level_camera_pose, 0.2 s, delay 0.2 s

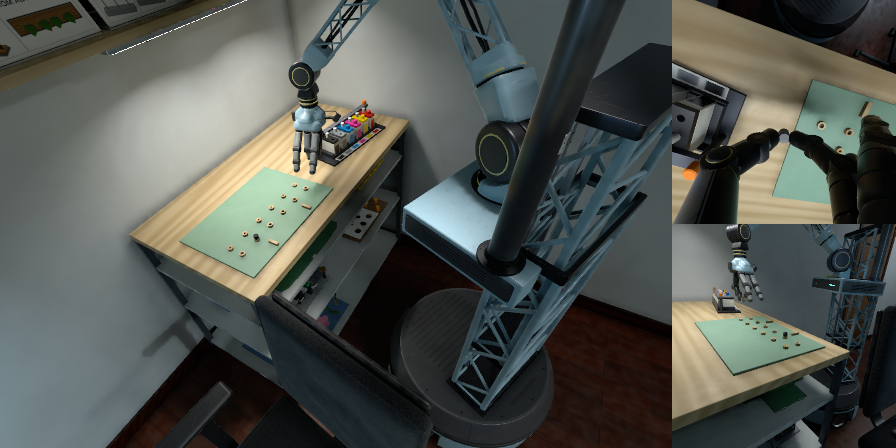R -138 681 1048, -2 100 -7, -30 -7 -95, 11, tips 0 -18 176, 30 106 171, 0 16 177, -30 98 175. Base. Camera 1606, -7 70 71, 100 9 0
R466670512498600493470493405011t500500500i500500500m500500500r500500500 B500500500

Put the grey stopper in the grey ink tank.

R478667534498600494470493405000t500508497i500502499m500487495r500496502
